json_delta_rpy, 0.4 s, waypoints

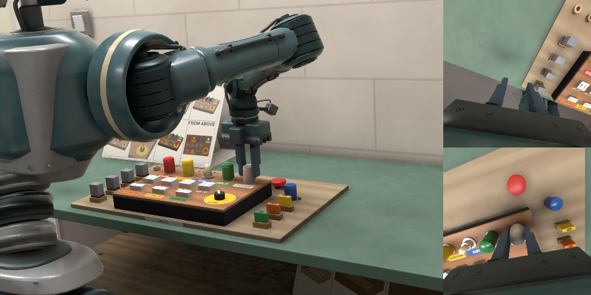R 497 -119 80, 0 0 -100, -8 -100 0, 28. L 384 350 163, -1 0 -100, 18 -98 0, 39. Base. Camera -730 -902 530, 79 55 -26, 55 -83 -9

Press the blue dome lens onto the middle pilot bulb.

{"right": {"position": {"x": -0.3, "y": -0.2, "z": 2.2}, "grip": 0.35}, "left": {"position": {"x": -0.1, "y": 0.0, "z": -0.1}}, "base": {"forward": -0.2, "left": -0.2, "turn_left": 0.0}}
